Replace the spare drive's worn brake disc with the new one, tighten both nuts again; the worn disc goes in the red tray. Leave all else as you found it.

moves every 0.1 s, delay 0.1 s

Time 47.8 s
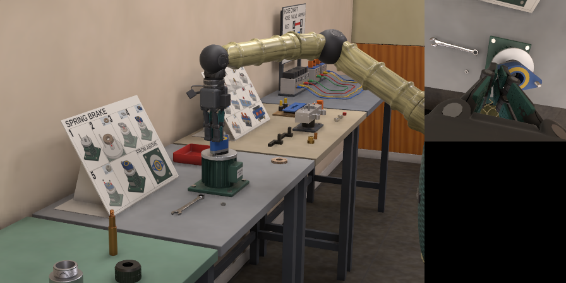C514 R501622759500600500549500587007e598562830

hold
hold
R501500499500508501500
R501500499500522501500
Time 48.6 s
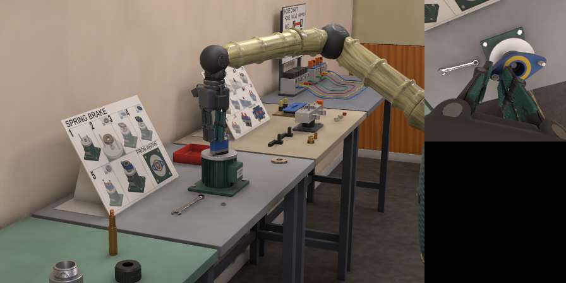C514 R501622758500600500594500535022e600556828

R500499500500553500500e505483490
R500499499500553500500
R501500499500553500500e505482488
R501499500500553500500
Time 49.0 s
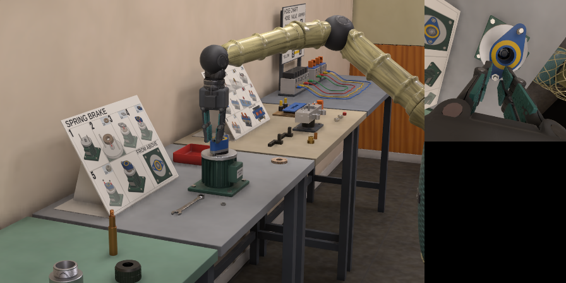C514 R501622758500600500590500457022e602548823

R500500500499553500500e505482486
R500499499499554500500
R500499500500555500500e506480482
R500499500500556500500
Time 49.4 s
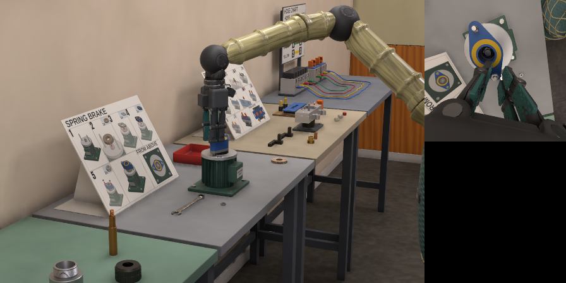C514 R501622759500600500519500402022e605539816

R500499500500556500500e505479478
R500499499500556500500
R500500499499557500500e506479474
R500499499499558500500
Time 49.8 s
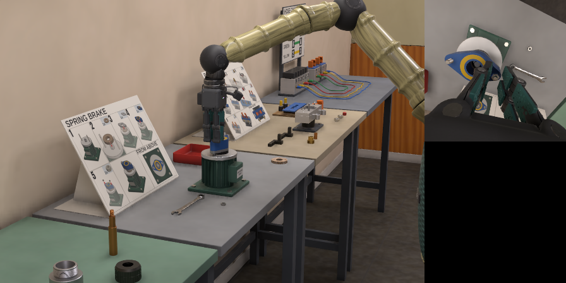C514 R501622759500600500447500415022e607530805

R500499500500558500500e505479469
R500499500500558500500
R500499499500558500500e505481464
R500499499500559500500
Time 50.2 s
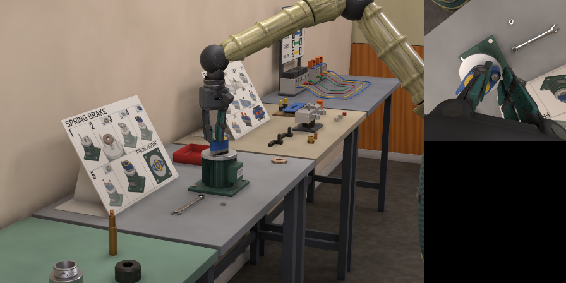C514 R501622759500600500400500499022e610521790

R501499499499559500500e504485459
R500499500500555500500
R500500500500549500500e502490464
R500500499500540500500
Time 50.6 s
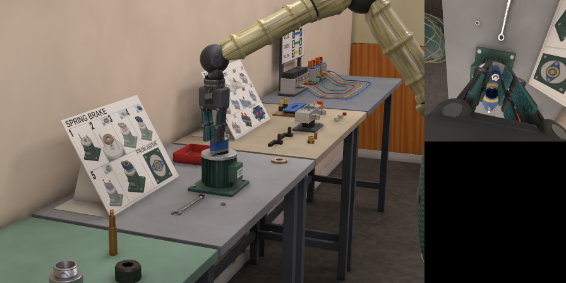C514 R501622759500600500429500571022e611515773

R501500500500531500500
R500499500500521500500
R500499500500513500500
R500500500500507500500
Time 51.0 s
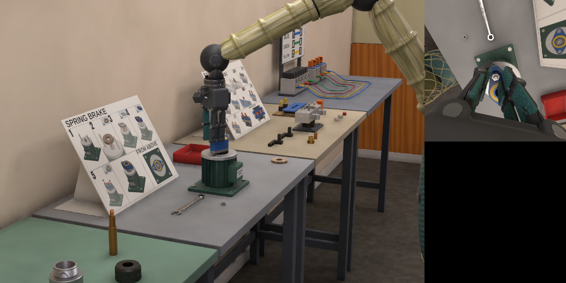C514 R501622759500600500453500588022e611514764

hold
hold
R500500500500499500478
hold
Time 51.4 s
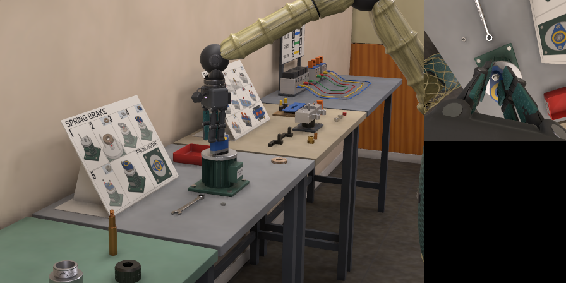C514 R501622759500600500453500588021e611514764

hold
hold
R500499499500498500500
R500499499500486500500e501502514
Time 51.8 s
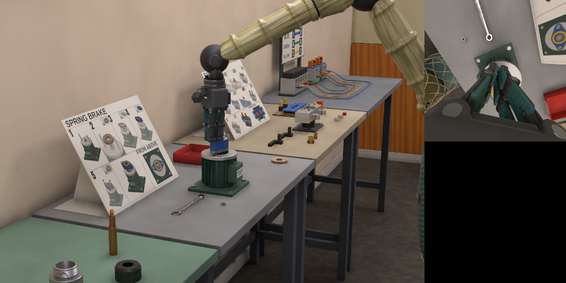C514 R501622759500600500450500586006e611514764

R500499499501471500500
R500499499500456500500e500506535
R500499499500446500500
R500500500500442500500e498513546
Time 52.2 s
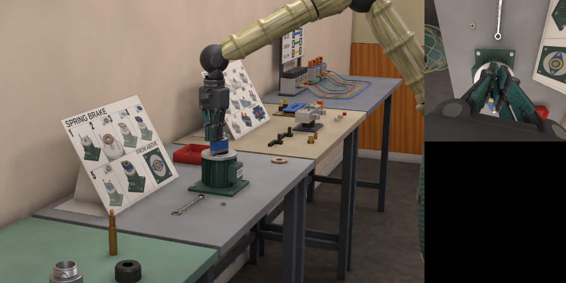C514 R501622759500600500411500545006e611516777

R500500499500441500500
R500500499500442500500e496518543
R500500499500442500500
R500500499500441500500e495521538
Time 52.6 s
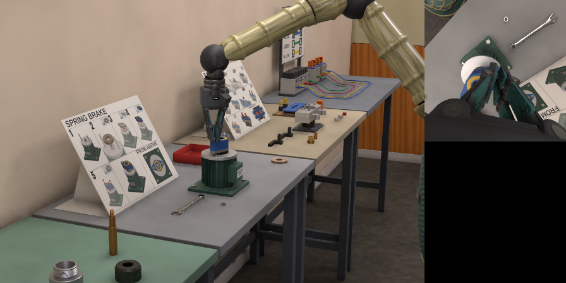C514 R501622759500600500414500449006e609524795

R500500499500442500500
R500500499500442500500e494523532
R500500499500442500500
R500500500500443500500e494523527
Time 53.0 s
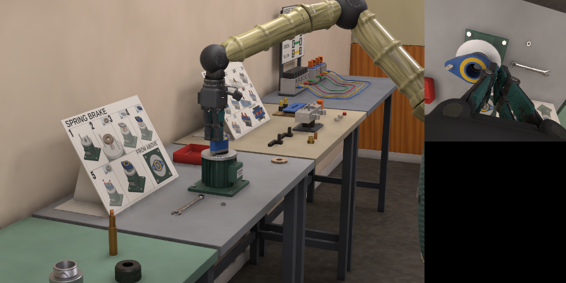C514 R501622759500600500474500403006e607533809

R500500500500444500500
R500500500501445500500e493522521
R500500499501445500500
R500500499500444500500e494522518
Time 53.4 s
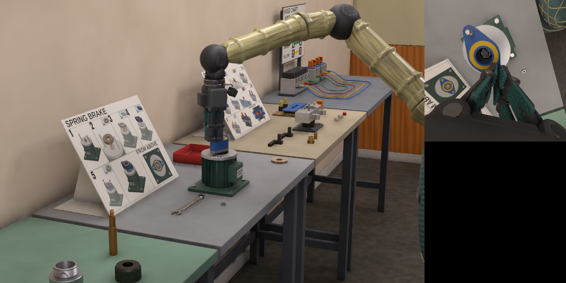C514 R501621759500600500556500417006e604542819

R500500500500445500500
R500500500501446500500e494520514
R500500500501446500500
R500500500500446500500e494519512
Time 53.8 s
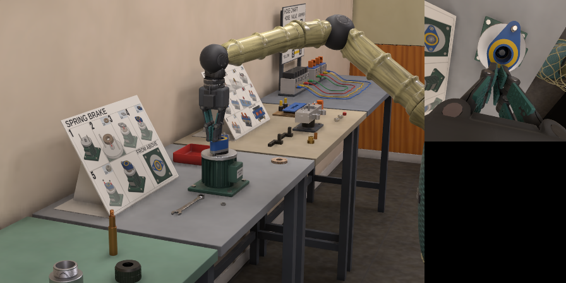C514 R501621759500600500600500495006e601551825

R500500500500447500500
R500501500501447501500e495517509
R500501500501447501500
R500501500500451500500e495516507
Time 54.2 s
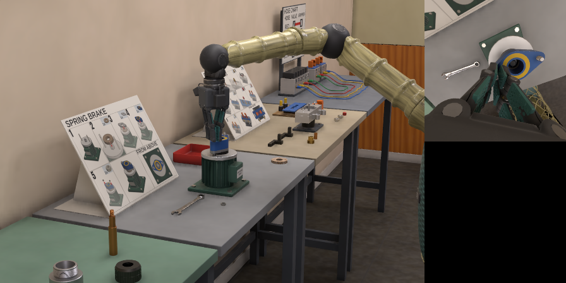C514 R501621759500600500573500568005e599559829

R500501500500463500500
R500501500500475500516
R500501500501488500500
hold
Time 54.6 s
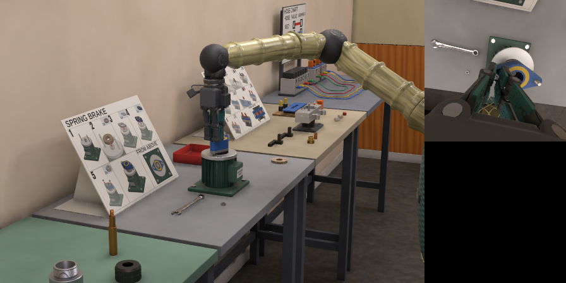C514 R501621759500600500549500587022e598562830

R500500499500500500500
R501499499500504500500
R501500499500516500500e501497499
R500500499500530500500
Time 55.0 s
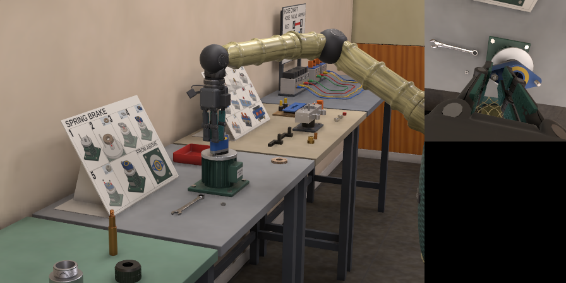C514 R501622759500600500563500578022e598561830

R500499499500543500500e503489495
R500499499500550500500
R500499499499552500500
R500499500499553500500e506483491
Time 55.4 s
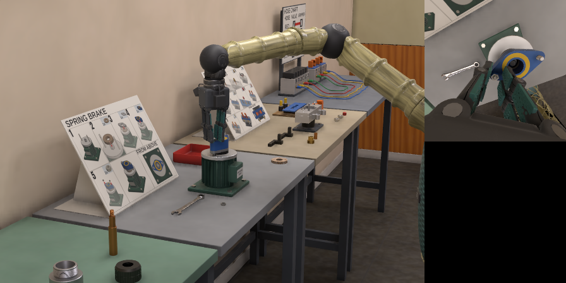C514 R501622758500600500597500524022e600555827

R501499500500554500500e505485491
R500499500500554500500
R500500499500553500500e505481487
R500499499500553500500
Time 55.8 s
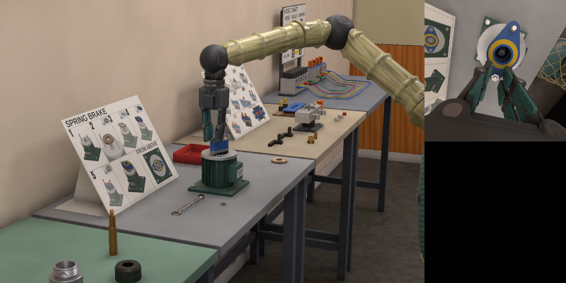C514 R501622759500600500584500446022e602547822

R500499500500553500500e506481486
R500499500500554500500
R500499499500555500500e506480482
R501499499500556500500
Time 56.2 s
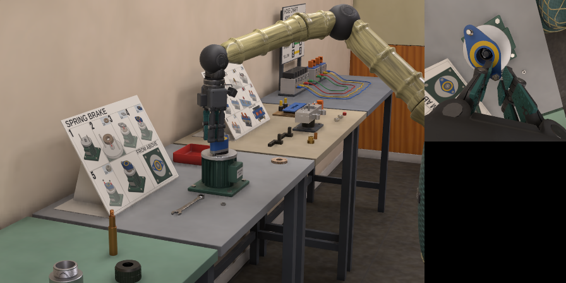C514 R501621759500600500517500402022e605538815

R501500500499556500500e506479478
R500499500499557500500
R500499499500558500500e506479472
R500499499500558500500
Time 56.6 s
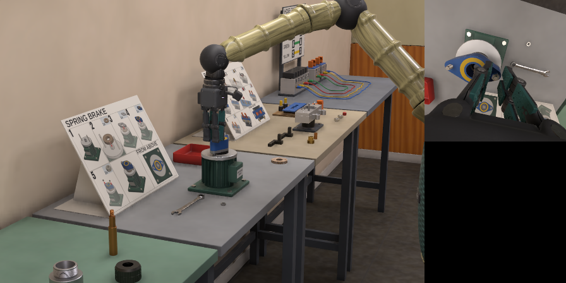C514 R501622759500600500428500431022e608529804

R500499499500558500500e505480468
R500499500500558500500
R500500500500559500500e504481463
R500499499500559500500
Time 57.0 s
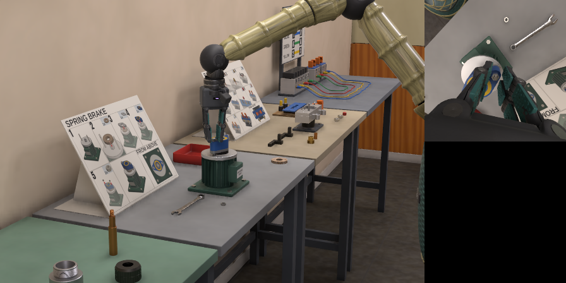C514 R501622759500600500400500501022e610520789

R500499500499557500500e504485460
R500499500500551500500
R500499500500544500500e502492467
R500499499500534500500
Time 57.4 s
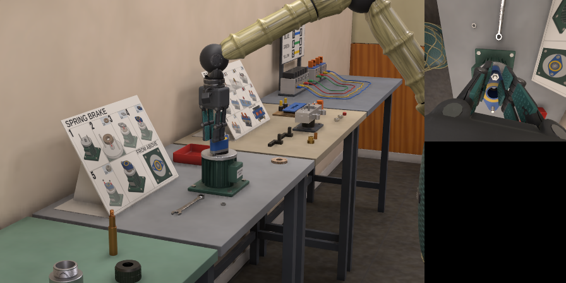C514 R501621759500600500435500576022e611515772

R501500500500525500500
R500500500500517500500
R500500499500510500500
hold
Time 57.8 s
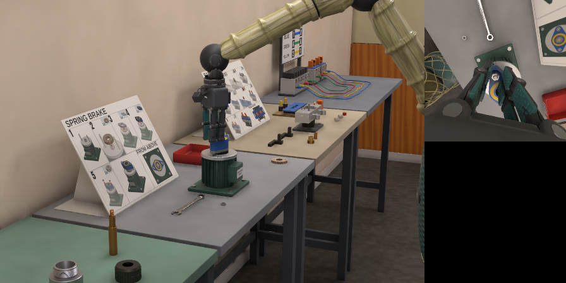C514 R501621759500600500454500589022e611514765

hold
R500500500500500500478
hold
hold
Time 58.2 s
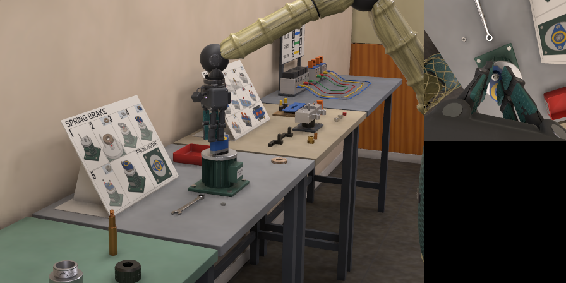C514 R501622759500600500454501589007e611514765

hold
R500499499501496501500e501500505
R500499499501484501500
R500499500500469500500
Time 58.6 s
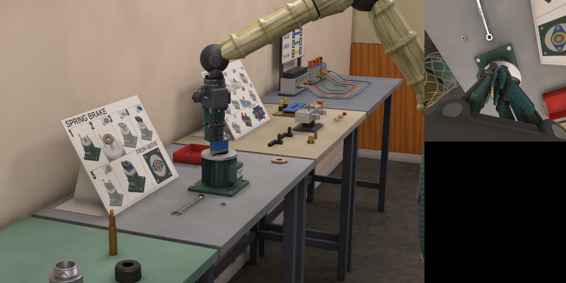C514 R501622759500600501439499580006e611514768

R500499500500455500500e499507537
R500499500500446500500
R500499500500442500500e497514545
R500500500500442500500
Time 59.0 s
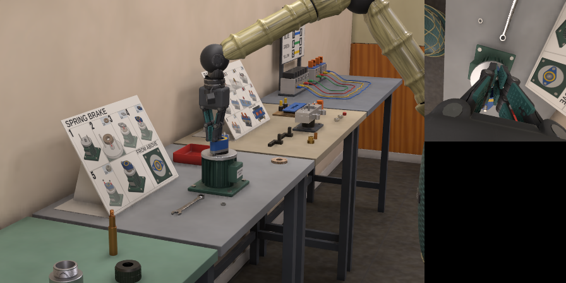C514 R501621759500600500402500521006e610518784

R500500500500442500500e496519542
R500500499500442500500
R500500499500442500500e494521536
R500500499501442500500
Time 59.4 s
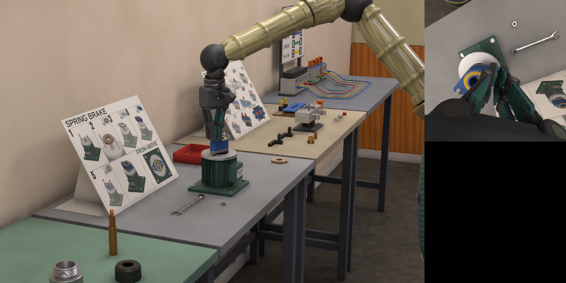C514 R501621759500600500429500430006e608527801

R500500500501441500500e494523531
R500500500500442500500
R500500500500443500500e494523526
R500500500500444500500
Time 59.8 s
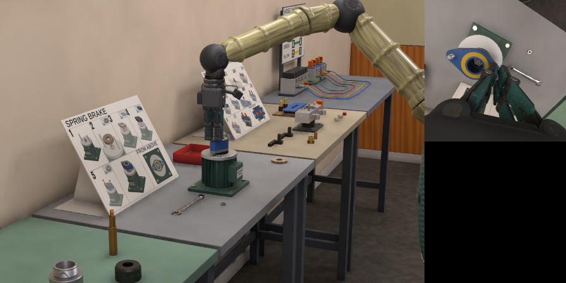C514 R501621759500600500498500400006e606536813

R500500500500445500500e494523522
R500500500500445500500
R500500500500445500500e494521517
R500500500500446500500
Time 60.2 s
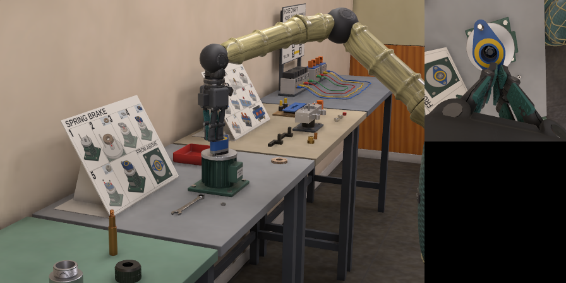C514 R501621759500600500573500431006e603546821

R500500500501447500500e494519513
R500500500501447501500
R500500500500447500500e495519512
R500500500501447500500
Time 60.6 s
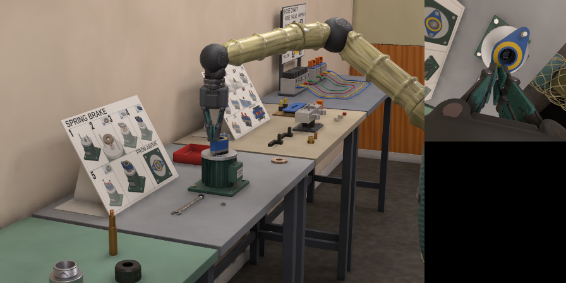C514 R501621759500600500600500505006e601554827

R500500500500447500500e495517509
R500501500500447500500
R500501500501451501500e496515507
R500501500501463500500
